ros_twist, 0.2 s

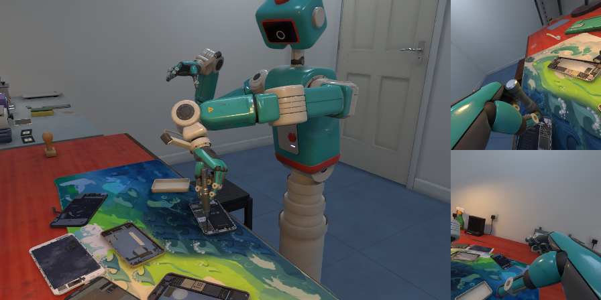R 356 -128 997, 45 66 -60, 88 -21 43, 63, tips 10 -8 81, 14 69 82, 3 70 83, -8 70 80, -19 69 68. L 481 224 833, 33 24 -91, 46 -88 -6, 5, tips 10 -19 82, 10 -40 83, 4 -30 43, -6 -28 37, -14 -27 35. Camera 745 728 1108, -49 -81 -31, -85 52 -1

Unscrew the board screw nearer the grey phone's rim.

right_twist: {linear: {x: 0.000, y: 0.000, z: 0.000}, angular: {x: 0.00, y: 0.00, z: 0.00}}
right_gripper: {position: 0.063}
right_thumb: {thumb_x: 0.000, thumb_y: 0.000, thumb_z: 0.000}
right_index: {index_x: 0.000, index_y: 0.000, index_z: 0.000}
right_middle: {middle_x: 0.000, middle_y: 0.000, middle_z: 0.000}
right_ring: {ring_x: 0.000, ring_y: 0.000, ring_z: 0.000}
right_little: {little_x: 0.000, little_y: 0.000, little_z: 0.000}
left_twist: {linear: {x: 0.004, y: -0.002, z: 0.010}, angular: {x: 0.04, y: -0.01, z: -0.92}}
left_gripper: {position: 0.000}
left_thumb: {thumb_x: 0.000, thumb_y: 0.000, thumb_z: 0.000}
left_index: {index_x: 0.000, index_y: 0.000, index_z: 0.000}
left_middle: {middle_x: 0.000, middle_y: 0.000, middle_z: 0.000}
left_ring: {ring_x: 0.000, ring_y: 0.000, ring_z: 0.000}
left_little: {little_x: 0.000, little_y: 0.000, little_z: 0.000}
